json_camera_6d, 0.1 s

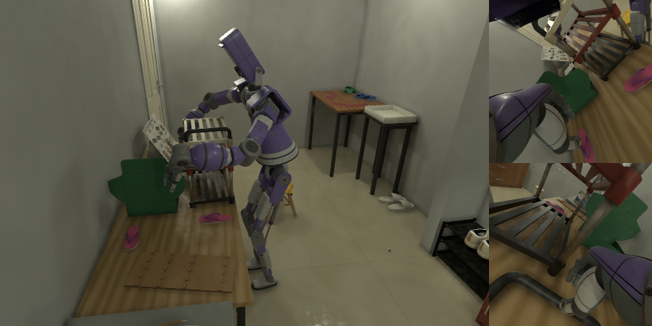R -393 11 2062, 1 95 32, 2 32 -95, 31, tips 15 24 124, 21 69 125, 4 70 125, -12 71 122. L -307 102 1300, -32 88 34, 24 42 -87, 33, tips 15 -23 124, 21 -71 126, 4 -71 126, -12 -72 122. Base. Camera 955, -1 -90 -43
{"right": {"position": [-0.393, 0.011, 2.062], "rotation": [1.000, -0.019, 0.016, 0.021, 0.322, -0.946], "gripper": 0.031, "thumb": [0.015, 0.024, 0.124], "index": [0.021, 0.069, 0.125], "middle": [0.004, 0.070, 0.125], "ring": [-0.012, 0.071, 0.122]}, "left": {"position": [-0.307, 0.102, 1.300], "rotation": [0.916, 0.199, 0.350, 0.242, 0.422, -0.874], "gripper": 0.033, "thumb": [0.015, -0.023, 0.124], "index": [0.021, -0.071, 0.126], "middle": [0.004, -0.071, 0.126], "ring": [-0.012, -0.072, 0.122]}, "base": [0.000, 0.000, 0.000]}

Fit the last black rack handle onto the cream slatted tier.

{"right": {"position": [-0.393, 0.012, 2.063], "rotation": [1.000, -0.018, 0.016, 0.021, 0.323, -0.946], "gripper": 0.031, "thumb": [0.015, 0.023, 0.124], "index": [0.021, 0.069, 0.125], "middle": [0.004, 0.070, 0.125], "ring": [-0.012, 0.071, 0.122]}, "left": {"position": [-0.307, 0.103, 1.301], "rotation": [0.916, 0.198, 0.349, 0.242, 0.422, -0.874], "gripper": 0.033, "thumb": [0.015, -0.023, 0.124], "index": [0.021, -0.071, 0.126], "middle": [0.004, -0.071, 0.126], "ring": [-0.012, -0.072, 0.122]}, "base": [0.000, 0.000, 0.000]}
